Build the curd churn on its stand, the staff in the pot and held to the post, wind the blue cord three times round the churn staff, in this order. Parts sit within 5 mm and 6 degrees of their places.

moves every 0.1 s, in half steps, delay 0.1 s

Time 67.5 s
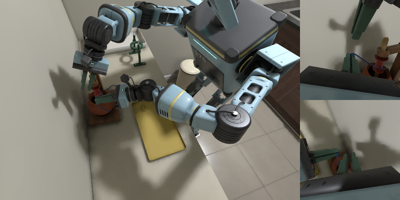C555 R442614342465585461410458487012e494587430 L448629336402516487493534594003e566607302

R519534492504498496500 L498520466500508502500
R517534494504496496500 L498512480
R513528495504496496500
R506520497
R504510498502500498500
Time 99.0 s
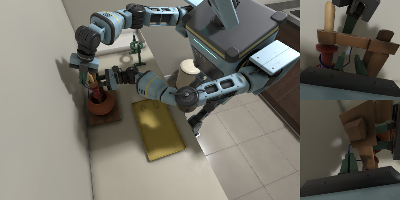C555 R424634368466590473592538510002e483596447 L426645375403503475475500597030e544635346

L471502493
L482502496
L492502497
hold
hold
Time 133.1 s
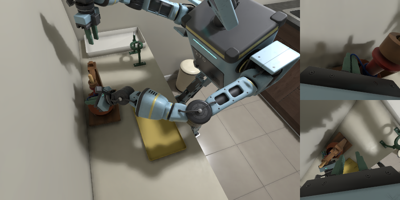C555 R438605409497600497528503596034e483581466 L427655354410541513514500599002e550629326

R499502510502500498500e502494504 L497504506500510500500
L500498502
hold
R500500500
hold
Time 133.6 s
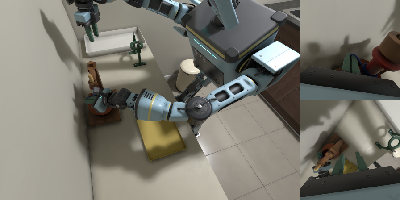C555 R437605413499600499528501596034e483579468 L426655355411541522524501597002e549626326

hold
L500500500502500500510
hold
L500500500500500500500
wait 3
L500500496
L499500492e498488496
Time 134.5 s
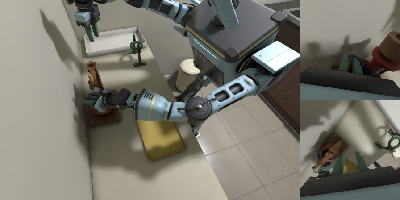C555 R437605413499600500528501596034e483579468 L426655355411541522524500597012e549627326

L500500484e499482494
L500500478e501482492
L500500478e499474492
L505500472e502462484
L520490462e516462463
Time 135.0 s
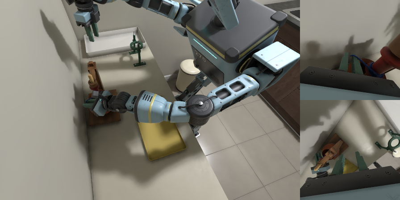C555 R437605413499600500528501596034e483579468 L426655350411540522524500597012e549622325

L539486458
L555482456
L559482456
L548484467
L532490479
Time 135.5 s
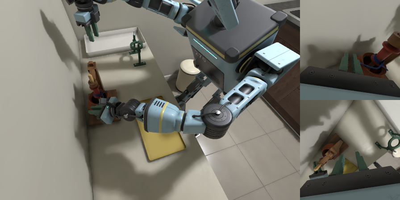C555 R437605413499600500528501596034e483579468 L439650338411540521523500597012e561615308

L515496492
hold
L500500500
hold
hold
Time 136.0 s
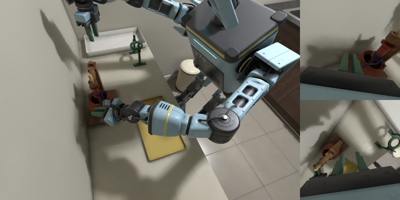C555 R437605413499600499528501596034e483579468 L441650337411541522524500597012e563615306

hold
hold
hold
hold
hold
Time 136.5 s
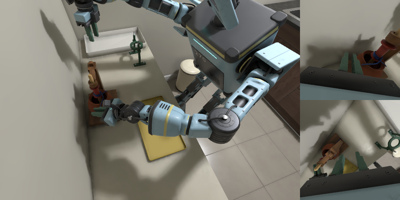C555 R437605413499600499528501596034e483579468 L441650337411541522524500597012e563615306

done
